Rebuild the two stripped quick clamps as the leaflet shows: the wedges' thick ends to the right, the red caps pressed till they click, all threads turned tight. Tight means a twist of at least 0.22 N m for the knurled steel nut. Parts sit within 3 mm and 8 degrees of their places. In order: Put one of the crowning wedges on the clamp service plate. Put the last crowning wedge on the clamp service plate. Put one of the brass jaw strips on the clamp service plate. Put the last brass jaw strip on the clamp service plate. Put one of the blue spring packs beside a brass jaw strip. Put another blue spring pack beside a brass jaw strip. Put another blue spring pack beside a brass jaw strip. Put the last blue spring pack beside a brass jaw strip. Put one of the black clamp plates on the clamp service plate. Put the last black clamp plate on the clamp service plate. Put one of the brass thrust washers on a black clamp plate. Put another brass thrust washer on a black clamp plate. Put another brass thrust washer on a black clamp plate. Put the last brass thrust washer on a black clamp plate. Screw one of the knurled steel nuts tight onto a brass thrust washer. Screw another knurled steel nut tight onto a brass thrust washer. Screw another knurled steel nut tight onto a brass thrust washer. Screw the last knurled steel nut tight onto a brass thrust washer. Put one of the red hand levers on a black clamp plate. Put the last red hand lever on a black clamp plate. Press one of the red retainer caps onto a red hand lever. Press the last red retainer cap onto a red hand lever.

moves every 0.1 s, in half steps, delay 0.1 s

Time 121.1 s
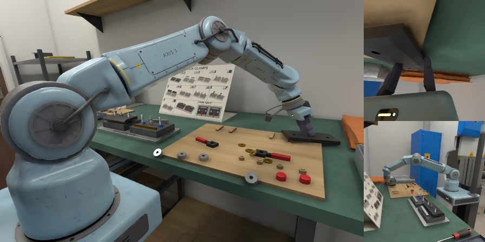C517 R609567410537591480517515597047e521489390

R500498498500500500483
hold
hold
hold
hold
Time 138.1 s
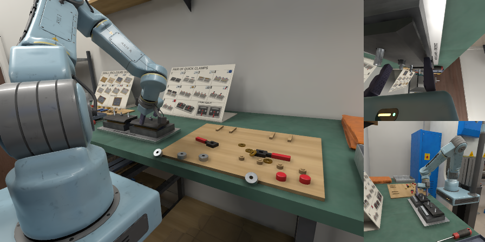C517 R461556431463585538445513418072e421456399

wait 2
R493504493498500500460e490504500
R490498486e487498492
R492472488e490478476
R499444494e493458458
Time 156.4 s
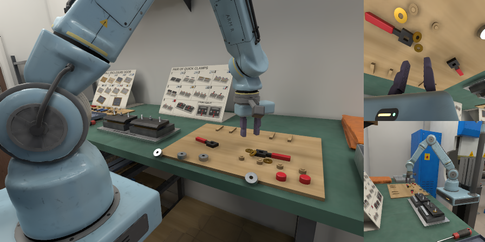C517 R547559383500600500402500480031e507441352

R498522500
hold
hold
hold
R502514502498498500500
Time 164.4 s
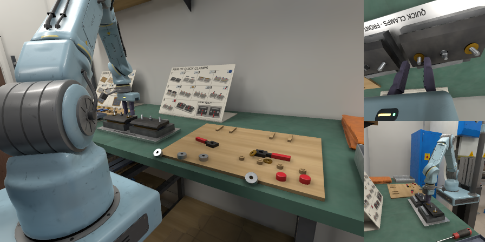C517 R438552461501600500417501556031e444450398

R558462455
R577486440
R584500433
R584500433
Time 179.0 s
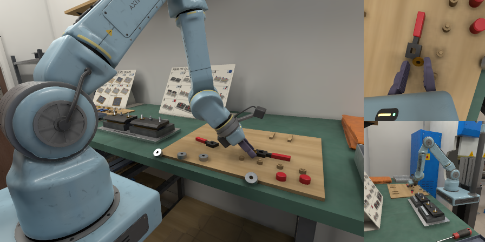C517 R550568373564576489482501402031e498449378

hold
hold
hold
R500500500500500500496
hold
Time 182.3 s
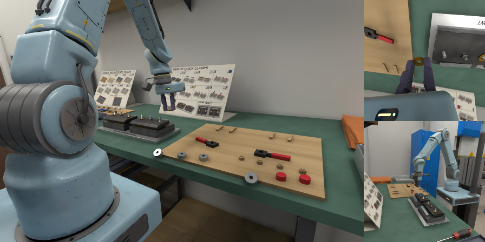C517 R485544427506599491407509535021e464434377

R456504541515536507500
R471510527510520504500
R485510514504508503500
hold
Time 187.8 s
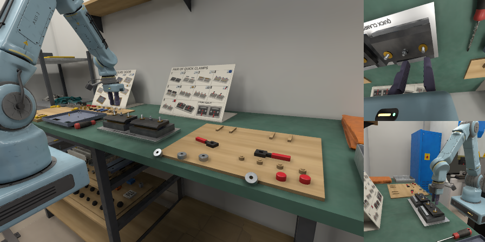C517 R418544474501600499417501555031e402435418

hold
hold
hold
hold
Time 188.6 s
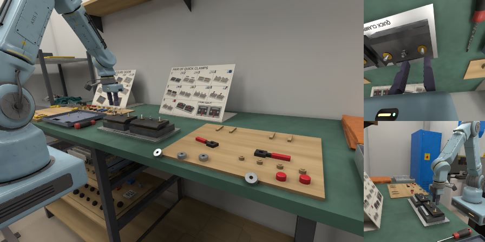C517 R418544472501600500417501555033e401434418

R559502419507504495500
R562502411507504495500
R564502410507502495500
R564502410507502495500
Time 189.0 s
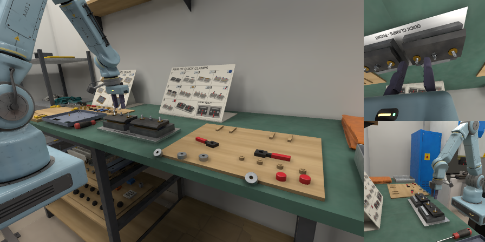C517 R431544454504600505418500557037e405430408

R564500410505504495500
R562500409505504495500
R562502409507502495500
R562502411507502495500
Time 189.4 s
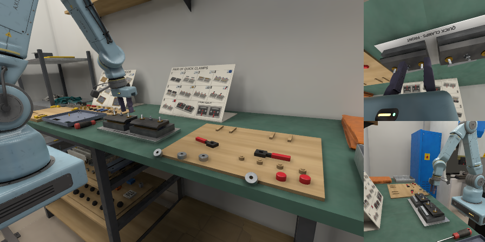C517 R444545434508599510419500559037e411426396

R561500415505502495500
R556500420505502495500
R554500424505502495500
R554502424505502495500e520500465
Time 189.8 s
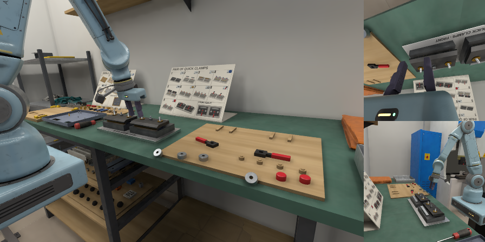C517 R457545416511598515420500560037e416425385

R559502417505504495500e522502465
R562506411507504495500e531504459
R562516409507502495500e547512453
R554534424505502495500e561520452
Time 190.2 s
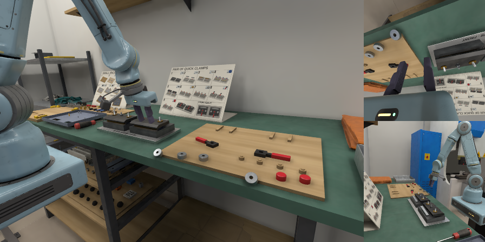C517 R470546398515597519422500562037e422425376

R535558449e582534447
R517572472e591544441
R506568487
R503550494
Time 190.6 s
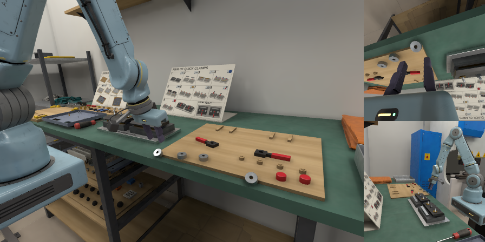C517 R476559388516596521422500563037e439432365

R500528500
hold
hold
hold
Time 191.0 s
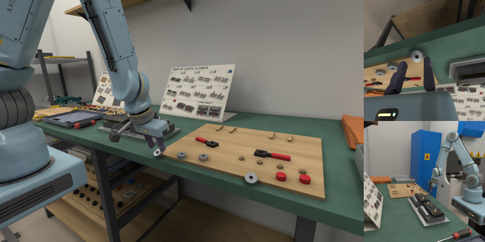C517 R477564388517596521422500563037e448438358

R500504500502490498500
R500508498502484498500
R502514498502488498500
R501520504
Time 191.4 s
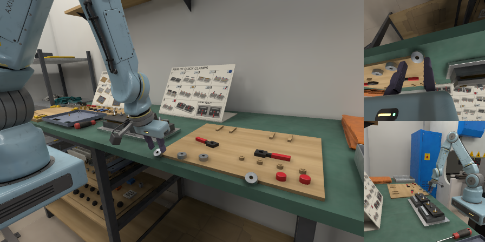C517 R477565388516596523418500557037e449439355

R501520504500498500500
R503518505
R504510503
hold
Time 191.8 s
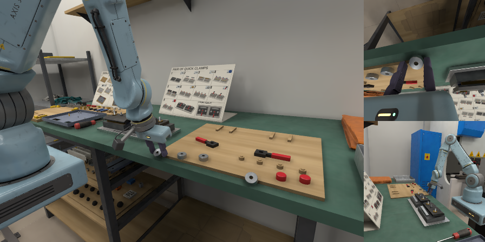C517 R477569389516596524417500555037e454443352

hold
R500500500500500500486
hold
hold
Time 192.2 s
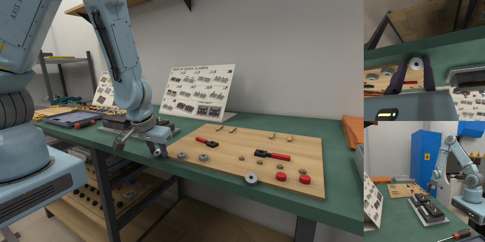C517 R477569389516596524417500555034e454443352

hold
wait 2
R500500500500500500493
R500500500500500500504
hold
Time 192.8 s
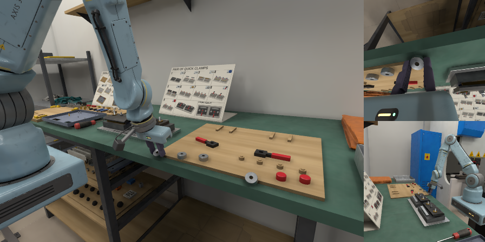C517 R477569389516596524417500555027e454443352

hold
hold
hold
R500482500
R500460500
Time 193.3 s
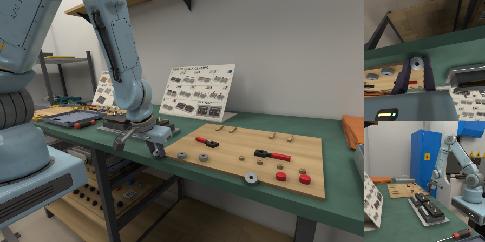C517 R477569389516596524417500555027e454443352

R497434504
R494420509e407436569
R487424518500494500500e406446571
R479438529498488500500
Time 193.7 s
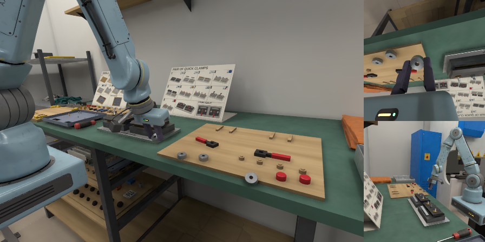C517 R477554390516596523417500555027e440432362

R473458538492480499500
R470474544488472498500
R463486550486466498500
R460492554487466496500
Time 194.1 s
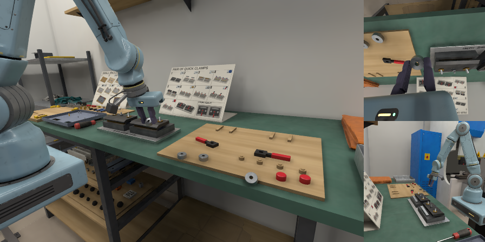C517 R470546398513597520408505540027e425426374

R456496557487466496500
R455498561486466498500
R457498562488468498500
R457498562488466498500
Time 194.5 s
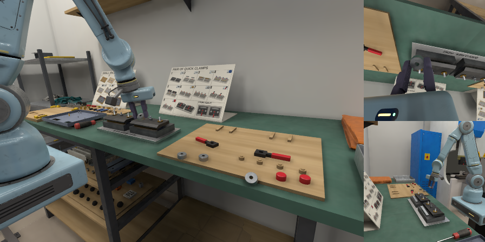C517 R461545411512598513401510514027e418425383

R455498559487466496500
R455498559487468496500
R455496561486466498500
R455496561486466498500
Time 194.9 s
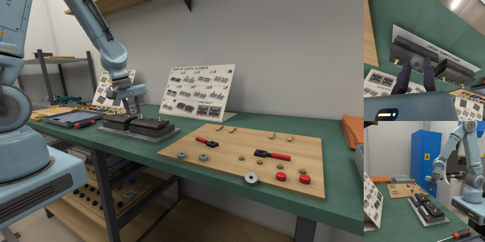C517 R451544424512599506402513488027e412425391

R455498559488466498500
R455498561488466498500
R457498560486466498500
R457496560487466496500
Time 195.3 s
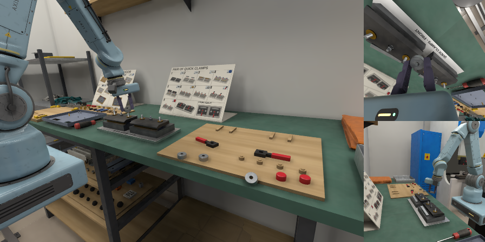C517 R442544437513599499408512462027e407426399

R457496560489468496500
R455496561488466498500e475512540
R455498561486466498500e475514540
R457498560487466496500
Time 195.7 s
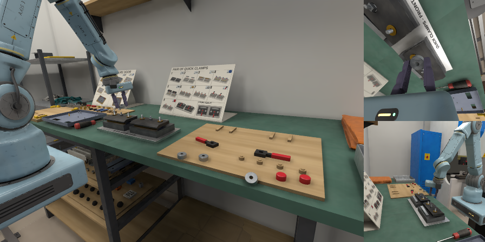C517 R432543450516598493422509439027e402428407

R457496560487466496500
R457496560488468498500
R460500558488466498500
R463502552488468498500
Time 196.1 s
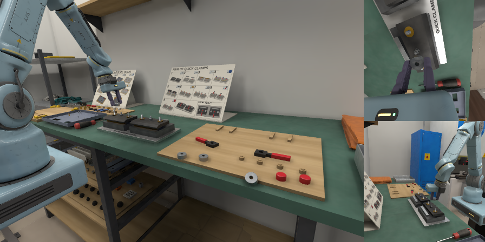C517 R423542463521597488440504420027e397432415

R473506538490478498500
R484510524496488499500
R492508511
hold
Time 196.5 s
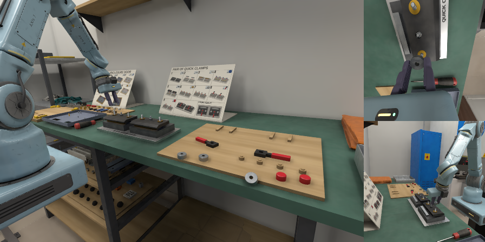C517 R418544470524596486452500412027e395436421

hold
hold
hold
R500510498498500498500
R498520498
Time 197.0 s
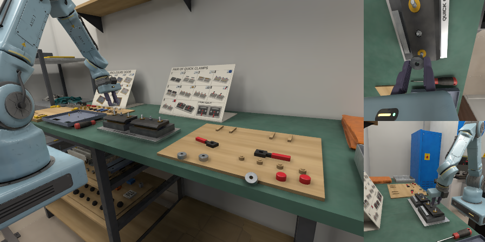C517 R418544471524596486452500412027e395436421

R496524497
R498522498
R500520498
R500516500500502500500
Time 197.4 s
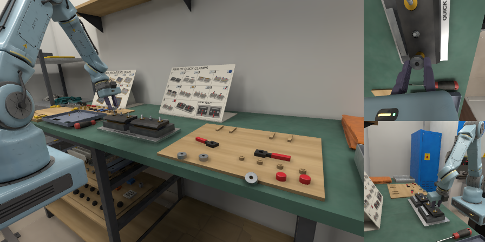C517 R418549470525596486452499412027e395438424

R500514500500506500500
R498512500500512500500
R498512502500522500500
R498510502500530500500
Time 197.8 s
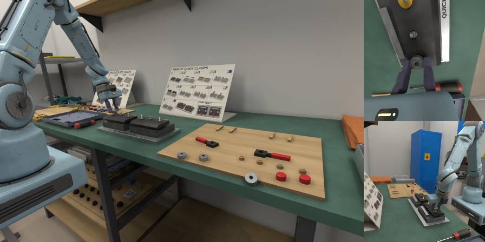C517 R417552470524596484446499416027e395440427

R497506504500538500500
R495504503500544500500
R497502506500544500500
R497502504500540500500
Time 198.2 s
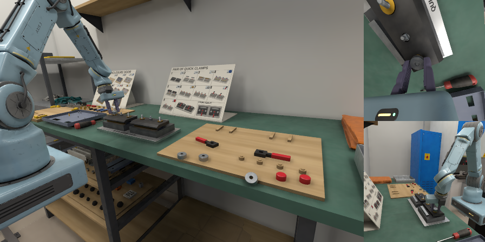C517 R417553471519596478424500435027e395442430

R499504504500524500500
R500504502500508500500
hold
hold
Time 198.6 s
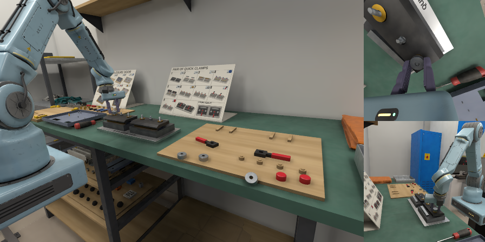C517 R416553471515596475415500448026e395443431

R500500500500500500500
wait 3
R500500500500500500510
hold
hold
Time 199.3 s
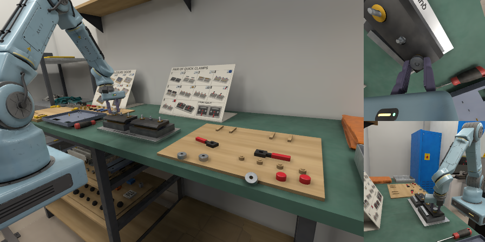C517 R416553471515596475415500448029e395443431

hold
R500500500506498503500
R502502500518498511500
R502502498529500517500
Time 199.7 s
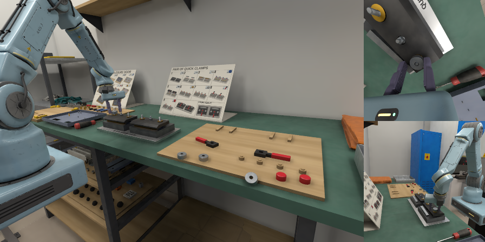C517 R416553471514596477415500447037e395443430

R502498498533502520500
R500498498529500517500
R500498500
hold
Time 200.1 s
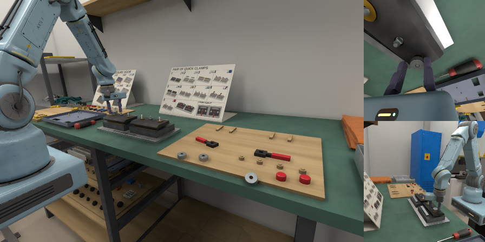C517 R416554471501600498415500447037e403438423

hold
hold
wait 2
R500502498
hold
